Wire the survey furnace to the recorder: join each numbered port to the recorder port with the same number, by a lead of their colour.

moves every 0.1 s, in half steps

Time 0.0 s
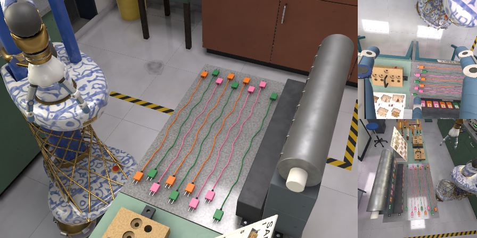C547 R413657418500600499577500563142t500418647i571541647m429541647e376589490

hold
B502504500
B508516500
B516530500
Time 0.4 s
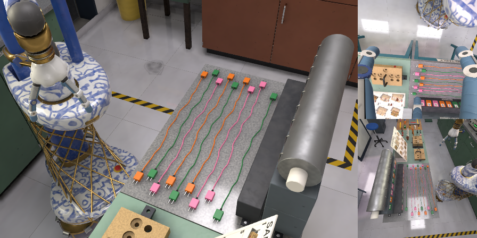C547 R416657419500600499577500563142t500418647i571541647m429541647e378589491

B522541500
B524545501
B522542501
B518533500
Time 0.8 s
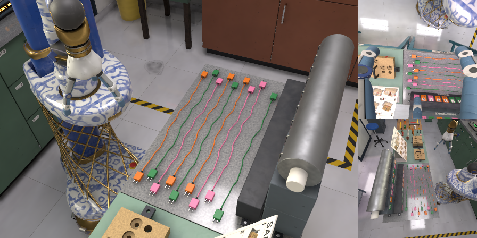C547 R437657423500600499577501564142t500418647i571541647m429541647e398589495

B510519500
hold
hold
hold
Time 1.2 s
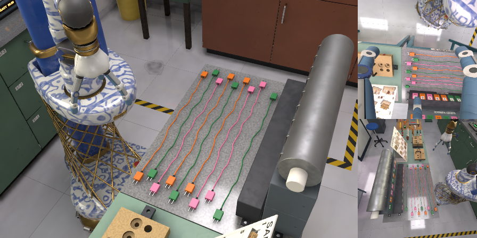C547 R440657423500600499577500564142t500418647i571541647m429541647e403589496

hold
hold
hold
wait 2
R507506499
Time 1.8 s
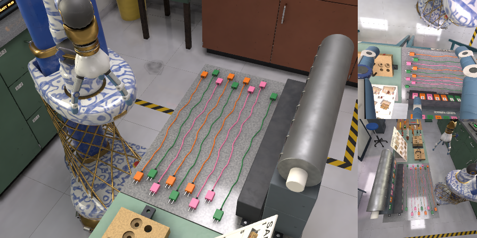C547 R440657423500600499577500564142t500418647i571541647m429541647e403589496

R523522498504504502500
R546544497508508502500
R568568497513512502500
R587590504518514500500e540518426
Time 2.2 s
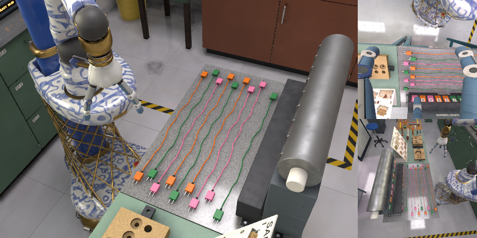C547 R449666423499600505580498559142t500418647i571541647m429541647e409590489

R600610517523518498500e538528407
R611620531528524493500e535538395
R620622551534530490500e530550388
R625610569542534487500e519562383
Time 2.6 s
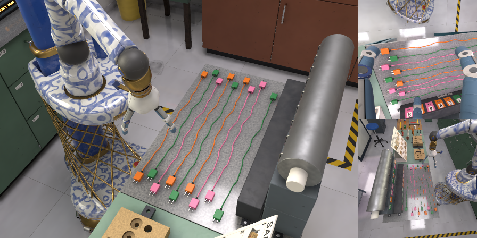C547 R473690430504597525589485544142t500418647i571541647m429541647e417598467

R622584583548536483500e504572385
R618550588552540480500e490576391
R611516582552542480500e478580398
R600484568552540480500e471580413
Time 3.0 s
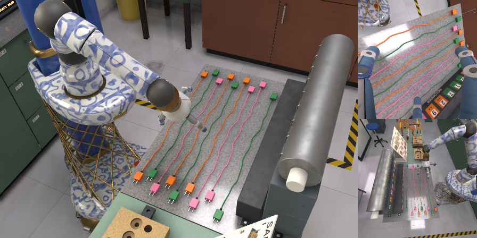C547 R498702448525581553593465509142t500418647i571541647m429541647e416614444

R586462552549536481500e467576426
R567450537545532484500e466568442
R548450521537524487500e470554457
R530462508525516490500e476538471
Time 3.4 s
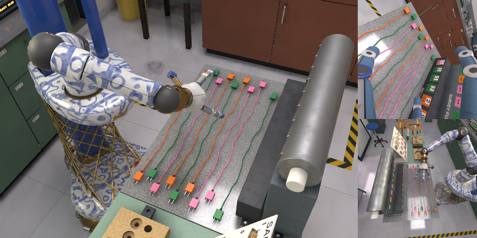C547 R513693457546558567588458476142t500418647i571541647m429541647e411627432

R514478502514510494500e485522484
Re492508494
hold
hold
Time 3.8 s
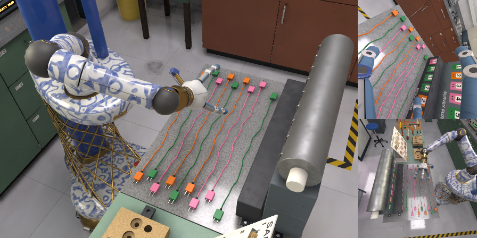C547 R516690457550553568585458470142t500418647i571541647m429541647e409630430

hold
R505500503t500505500i496498500m504498500
R508500506499502502500t500511500i491495500m509495500
R510500507499504502500t500511500i490494500m510494500
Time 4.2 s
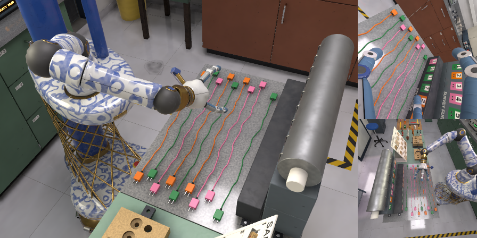C547 R517690458551553568585458469132t500426647i564537647m436537647e410630431

R510500507498504499500t500509500i491495500m509495500
R513502506498504499500t500507500i491495500m509495500
R515504510500504500500t500506500i491495500m509495500
R523508513499506502500t500505500i491495500m509495500
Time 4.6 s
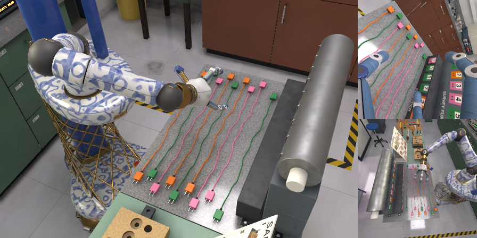C547 R520691460553554566584458467109t500436647i553531647m447531647e411629431

R528512516499506502500t500506500i491495500m509495500
R532516517499506502500t500507500i491494500m509494500
R533516518500506500500t500508500i491494500m509494500
R533516520498506499500t500508500i490494500m510494500
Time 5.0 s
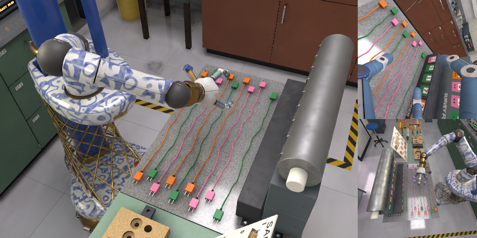C547 R527694463555554564583459464086t500444647i543524647m457524647e416630432

R533516520497508501500t500508500i490494500m510494500
R534516521t500508500i489494500m511494500
R534516521499506502500t500508500i489494500m511494500
R535518519500508500500t500511500i489494500m511494500
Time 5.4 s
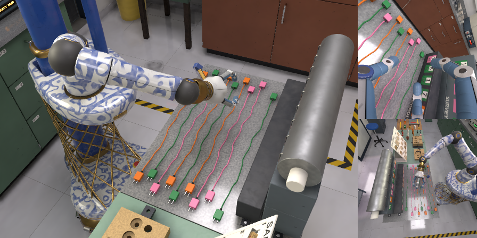C547 R534698468557555561582459460061t500454647i530517647m470517647e423631433

R534518521498508499500t500512500i493496500m507496500
R534518521497506501500t500513499i494497499m506497499
R536518522499506502500t500513499
R536516522499508502500t500505499i493496498m507496498
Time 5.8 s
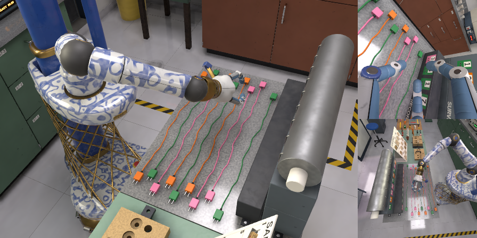C547 R542702472559556558580459457039t500470646i523513646m477513646e430633434

R535516519498508499500t500514495i478487490m522487490
R534516521498508499500t500503500i500500501m500500501
R534518521499506502500t500509498i493496497m507496497
R534518521499506502500t500497503i511506505m489506505
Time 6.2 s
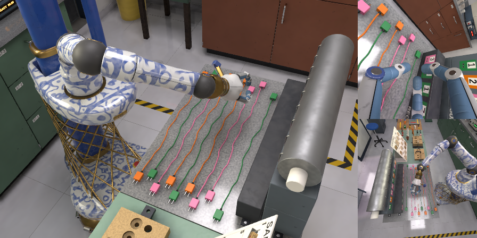C547 R550706476562557554579460453020t500478644i514508644m486508644e437635437

R535518519497508501500
R534516521
R534516521500506500500m497502501
R533518518500508500500i501501500m499501500
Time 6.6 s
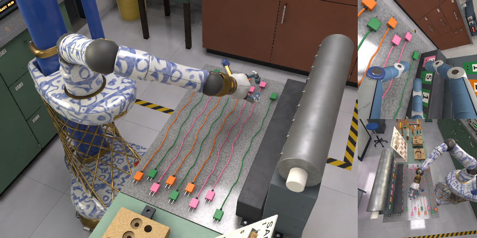C547 R557709480564557551577460450034t500475647i522512647m479512647e444637440

R532516517497508501500
R527518517
R524518516500504500500
R519518511500504500500
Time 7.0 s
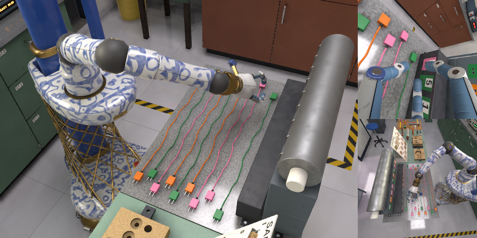C547 R563713484565558548575460447034t500475647i522513647m478513647e450639443

R517518510500504500500
R515518510
R515518510500504500500
R512516508
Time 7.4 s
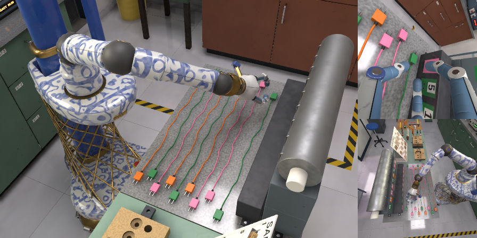C547 R566717486566558547574460446034t500475647i522513647m478513647e453642445

R508514506
R505514503
R505514503
R505514504
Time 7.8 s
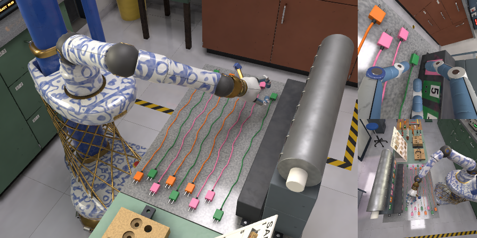C547 R568720487566558547574460446034t500475647i522513647m478513647e455645445

R505512504
R501508503
hold
R500500500
hold
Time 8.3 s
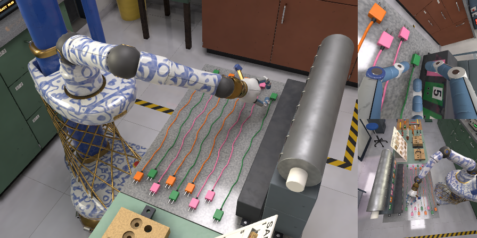C547 R568722487567558547574460446034t500475647i522513647m478513647e456646445

R502500501499502502500i501500500m499500500
R511502505503508504500
R523506513508514506500t500499500i501501500m499501500
R536512517512520508500
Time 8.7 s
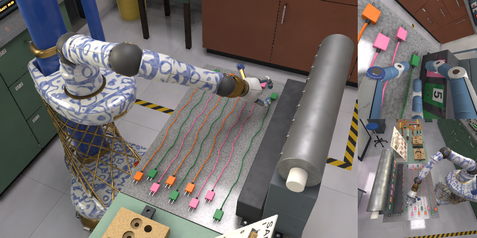C547 R571723488567559545572463441036t500474647i522513647m477513647e458646448

R542516523514524509500t500499500i501501500m499501500
R539518521514522509500
R529522514511518505500
R516524508505510503500
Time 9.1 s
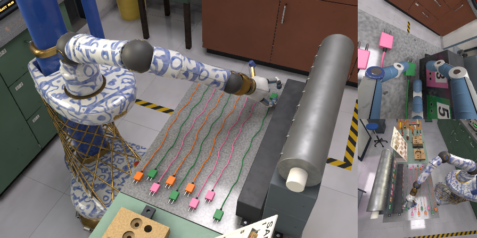C547 R579727492570559540564473428038t500473647i523514647m477514647e465649454

R505524503
R497516501
R490506502
R483502507
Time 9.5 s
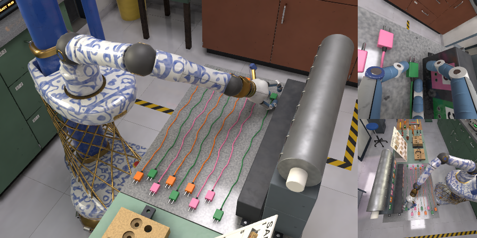C547 R579730492571559539563474427037t500473647i523514647m479515646e466652454

R479500512
R476500513m497498500
R478498509
R487486505m496498501
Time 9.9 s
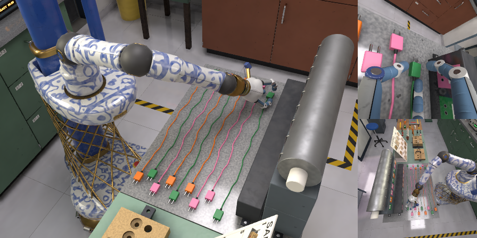C547 R574730495571559539562474427037t500473647i523514647m478514646e463650451

R494474499498496499500m497498501
R487472489495488497500m499499500
R481476480490482493500t500501500i499499500m502500500
R476480475489476490500
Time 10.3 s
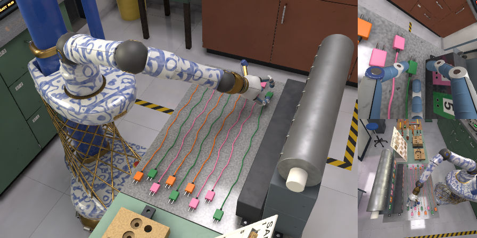C547 R571725493569559542567469432038t500474647i523514647m476513647e460646449

R475484473486474491500i499499499m502500499
R478488476488478492500i499500500m501500500
R484492483492482494500
R491496491
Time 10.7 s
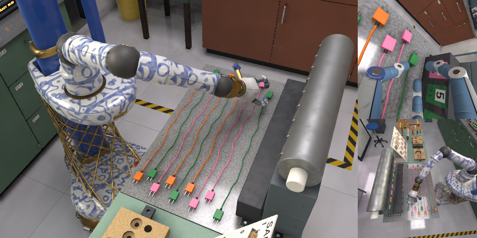C547 R566722488566559548575460447035t500474647i522513647m477513647e456646445

hold
hold
R500500500
R502502501500498500500
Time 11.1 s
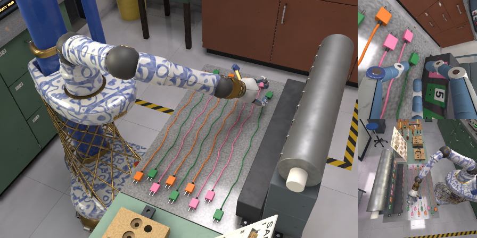C547 R566722488565559548575460448035t500474647i522513647m478513647e455646444

R512506508500494500500
R524512516501488498500
R533520523502484496500
R537524524504482497500
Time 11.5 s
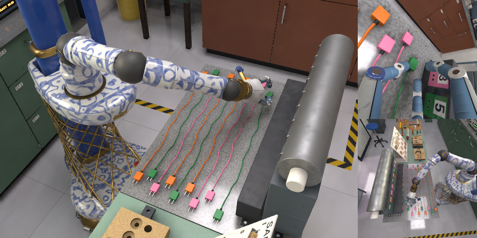C547 R571725492561557555579459455035t500474647i522513647m478513647e460652447

R532526522504484497500
R521526517501490498500
R512522512501496498500
R507518508
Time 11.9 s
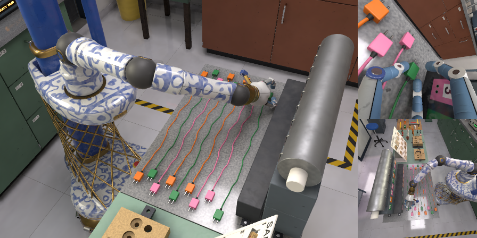C547 R576731495558556560582459460035t500474647i522513647m478513647e466661451

R505512504
hold
hold
Rt500505501i495497500m504496500
R502504501498500499500t500510501i490494500m509493500
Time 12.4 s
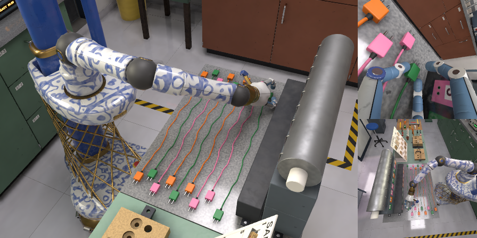C547 R576731495558556560582459459032t500477646i521513647m480513647e466662451

R502504501t500503499i494496498m505496498
Rt500508495i488492493m513491493
Rt500513491i483490488m520486486
Rt500515493i485491490
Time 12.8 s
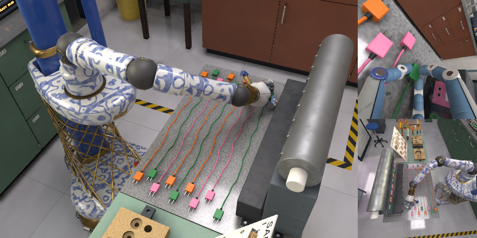C547 R576732496558556560582459460014t500482645i507504641m486513645e466663451

Rt500513494i493496496m513486491
Rt500510496i501501502m508486495
Rm507486495
Rm508485494
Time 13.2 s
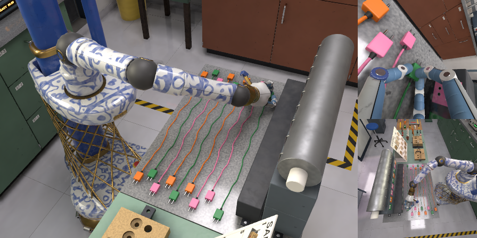C547 R576732496558556559582458460012t500482645i504502640m487513645e466663451

Rt500508497i502501502m505486496
R496490498t500507497i504502502m503488496
R493470497500502500500
R483452494500512500500t500507497m505489496
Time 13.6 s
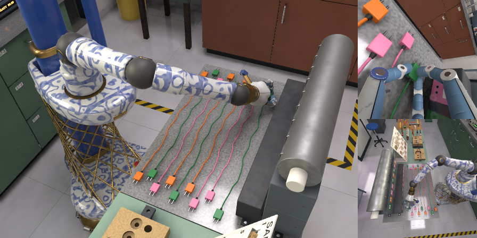C547 R575729495558556559581458459015t500481646i507504642m484511646e465660450

R467446495503528499500m506490496
R459454494504542497500
R462470491504548495500
R474482490505550494500
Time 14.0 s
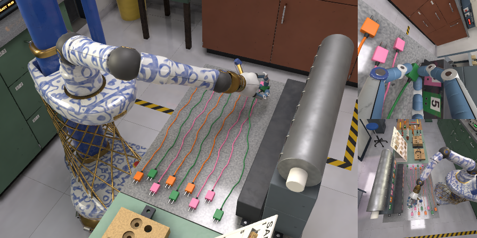C547 R569720493573553542566458438017t500481646i508505642m483510646e455647444

R482488487506550492500
R485492484506550492500i499500499m508490495
R488494483506550492500t500510496i497498498m510489494
R490494484504552495500t500512495i495497497m512488493
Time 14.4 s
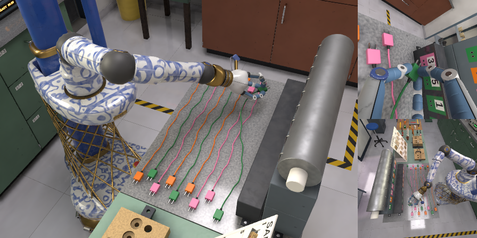C547 R566717489587547515537459417016t500481646i507504641m483510646e452648441

R492492485504554500500t500513494i494497497m514486491
R494492484505554504500t500514493i494497496m516485489
R494494484504552506500t500516492i494497496m517483488
R494496484503550508500e536492544
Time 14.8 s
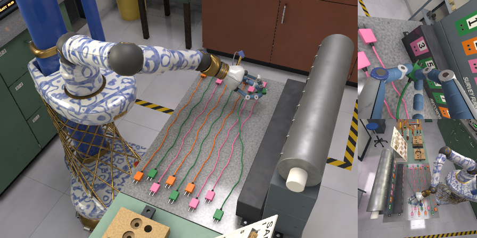C547 R564716485586549484504462407010t500482646i501501638m485511646e458645448

R499500484504550511500i498498499e538502545
R508512484505544509500
R518528486502532505500
R522534486501522503500t500513494i501500501m512484491
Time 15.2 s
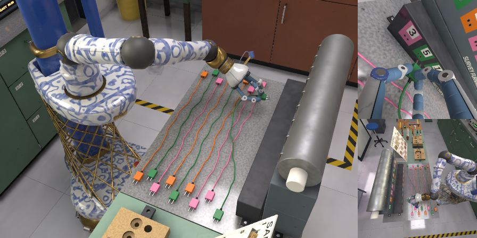C547 R565719481574554461478464409009t500482646i501501638m485511646e466647456

R523526489500512500500t500511495i503501502m510485493
R517514493i503502502m509485493
R509506495
R503500499500500500500t500507497i506504504m504489497
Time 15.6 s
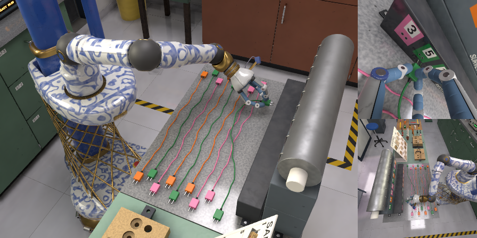C547 R568723479572554457473465410012t500481646i503502639m484511646e469651458

Ri505503503
Rm505489496
hold
hold
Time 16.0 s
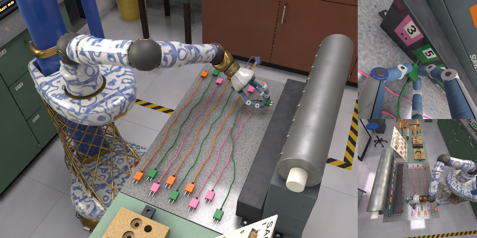C547 R568723479572555457473464410017t500481646i508505642m482510647e469651459

R504498500498502504500
R508498502495502506500
R510498503495500506500t500507497m508491495
R509498500495500506500
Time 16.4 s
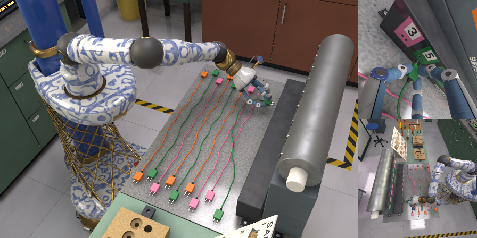C547 R570723479570556455474461412017t500481646i508505642m482510647e470651461

R511500496
R514500494
R514500494
R512498494
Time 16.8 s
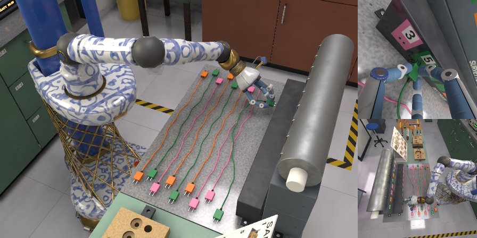C547 R572723478569556454474460412017t500481646i508505642m482510647e471652462

R509500495
R509500495t500508497i499499499m509491495
R509500495t500510496i497498498m511490494
R509500495t500512495i495497497m513489493
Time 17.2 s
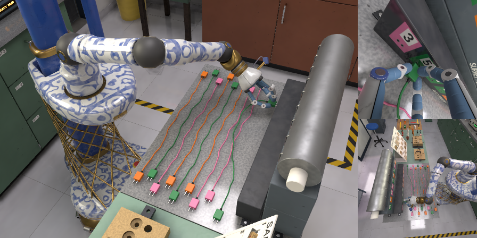C547 R574723477569557454475460412016t500480646i507504642m483510646e472652463

Rt500513494i494497496m515487491
Rt500514493i494496496m517486490
Rt500516492i494497496m518484488
Ri496498498
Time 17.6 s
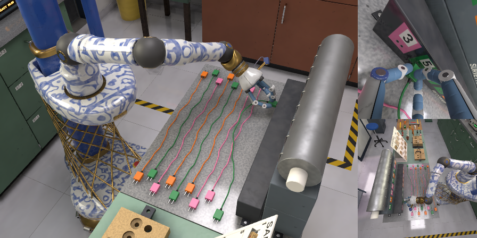C547 R574723477569557454475460412009t500482645i500500637m484511646e472652463

Rt500515493i498499499
R507500495
R510500494
R512500493
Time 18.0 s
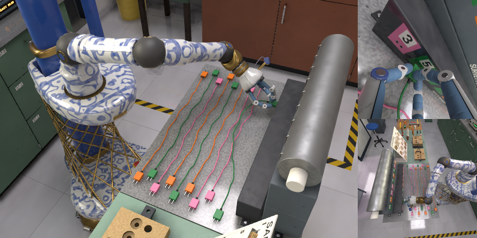C547 R574723477568557454475460412009t500482646i500500637m484511646e472653463

R515500492
R516500490
R516500490
R517502488m520487488
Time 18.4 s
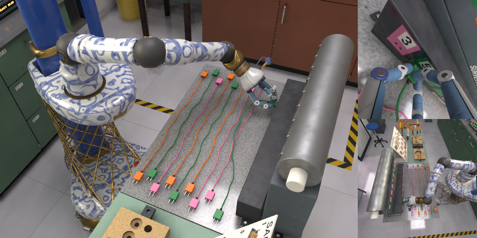C547 R575723477568557454475460412010t500482645i499500637m484510646e472653463

R517502488
hold
hold
Rt500513494m518486489
R505500494t500507498m509493496
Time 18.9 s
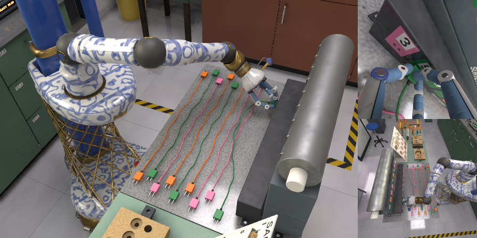C547 R576723476568557455475460412009t500482645i499500637m484512646e472653464

R502500496t500499500i501500500m500499500
R501500498i501501500m499500500
R501500498t500499500i502501501m499500500
R498500499t500499500i502502501m498501500
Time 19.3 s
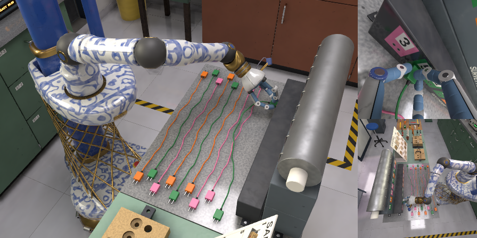C547 R576723476569556454475460412012t500480646i501501637m483513646e472653463

R493500501t500497500i503502501m497501500
R490500502t500496499i503502500m497502499
R487498505m499501499
R477494511e495492493
